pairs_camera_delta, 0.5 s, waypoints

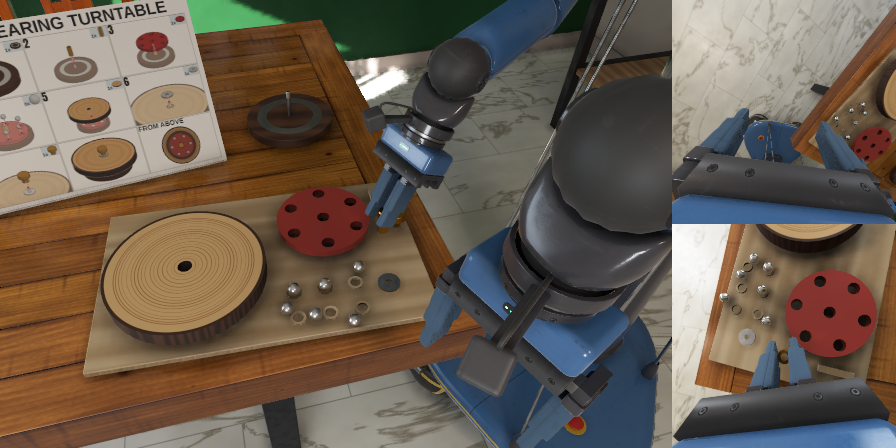R 66 -15 740, -40 81 43, -56 -58 59, 17. L 118 121 406, -12 69 71, -62 -61 49, 94. Base. Camera 584, -1 -71 -70

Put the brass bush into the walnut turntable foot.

R: position x=-15 y=-26 z=+2 rotation rx=+0.0 ry=+2.7 rz=+2.7 grip=-6 | L: position x=+0 y=+0 z=+0 | base forward=+0 left=+0 turn_left=+0.0
